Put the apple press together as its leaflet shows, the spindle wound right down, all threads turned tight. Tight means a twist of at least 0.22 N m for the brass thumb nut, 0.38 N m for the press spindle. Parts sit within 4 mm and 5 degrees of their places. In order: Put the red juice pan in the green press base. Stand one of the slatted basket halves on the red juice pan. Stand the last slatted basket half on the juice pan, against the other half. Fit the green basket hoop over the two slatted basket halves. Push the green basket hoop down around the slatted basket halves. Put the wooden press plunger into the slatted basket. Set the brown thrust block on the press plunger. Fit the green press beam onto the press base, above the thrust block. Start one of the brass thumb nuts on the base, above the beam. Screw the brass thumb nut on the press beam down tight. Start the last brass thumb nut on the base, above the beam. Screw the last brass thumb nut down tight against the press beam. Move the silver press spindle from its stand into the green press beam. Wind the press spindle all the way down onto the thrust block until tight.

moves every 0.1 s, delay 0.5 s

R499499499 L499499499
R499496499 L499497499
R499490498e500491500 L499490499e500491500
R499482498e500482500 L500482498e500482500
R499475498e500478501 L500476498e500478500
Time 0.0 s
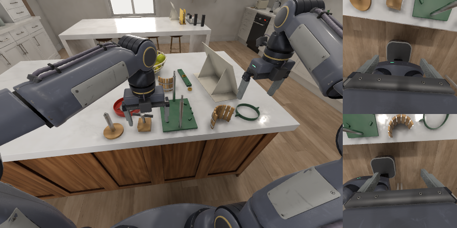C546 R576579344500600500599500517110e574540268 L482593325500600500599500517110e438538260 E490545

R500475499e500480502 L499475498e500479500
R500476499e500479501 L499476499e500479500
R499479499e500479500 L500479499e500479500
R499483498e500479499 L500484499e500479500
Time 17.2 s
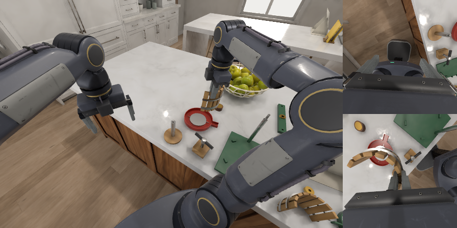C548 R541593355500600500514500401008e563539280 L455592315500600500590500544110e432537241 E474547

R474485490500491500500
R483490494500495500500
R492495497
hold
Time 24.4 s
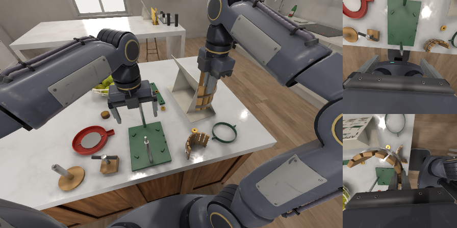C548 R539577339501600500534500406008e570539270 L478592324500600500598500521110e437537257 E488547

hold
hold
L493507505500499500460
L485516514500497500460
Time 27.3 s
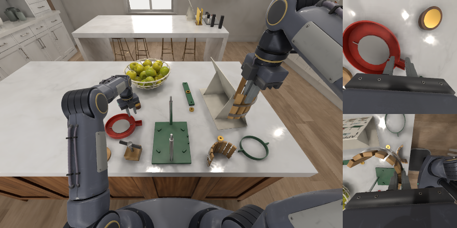C548 R562577329501600500514500401008e578539255 L441659389500600500582500558028e441571316 E500547

hold
L499499498
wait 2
L501508498
L501518498501501500500
L501524499
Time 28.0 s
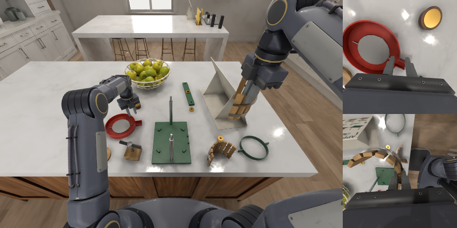C548 R562577329501600500514500401008e578539255 L441658389500600500582500558028e441570316 E500547

L500524499
L500520499
L500515499
L500507499
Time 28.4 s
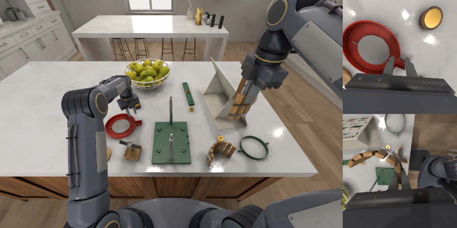C548 R562577329501600500514500401008e578539255 L441660388500600500582500558028e441571316 E500547

L500502498
hold
L500499499500500500472
hold
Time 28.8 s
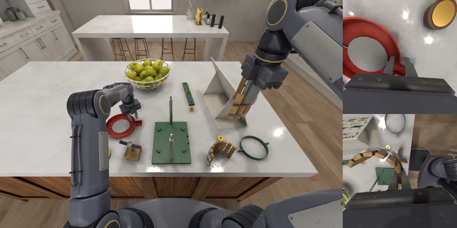C548 R562577329501600500514500401008e578539255 L441670388500600500582500557028e441575318 E500547

hold
hold
hold
hold
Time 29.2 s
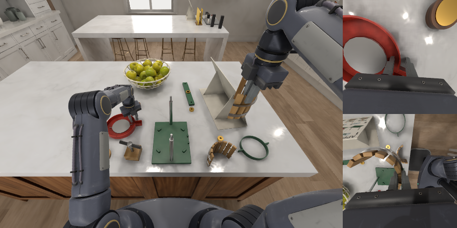C548 R562577329501600500514500401008e578539255 L441672388500600501582500557028e441575319 E500547

L500498499
L500492499
L500483499
L499477498
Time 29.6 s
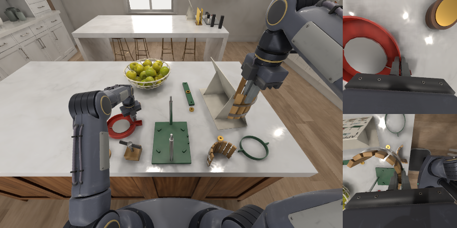C548 R562577329501600500514500401008e578539255 L441672388500600500582500557004e441576319 E500547

L500475498
L500479499
L500485499
L499492499
